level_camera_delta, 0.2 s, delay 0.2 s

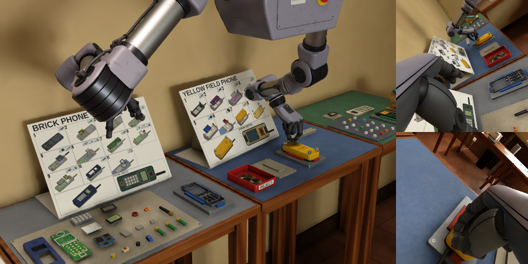R 342 710 1738, 1 100 1, 76 0 -65, 6, tips 15 35 124, 21 57 125, 5 55 125, -12 43 56, -28 40 51. L -223 479 1300, 14 99 11, -64 17 -75, 96, tips 15 12 123, 26 -105 124, 5 -106 125, -16 -106 122, -40 -102 103. Base. Camera 767, -1 36 93, 100 3 0

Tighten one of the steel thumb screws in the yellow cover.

R500500500500493500498t501500500i500500499m500501500r500500500l500500500 L500500500t500500500m500500500
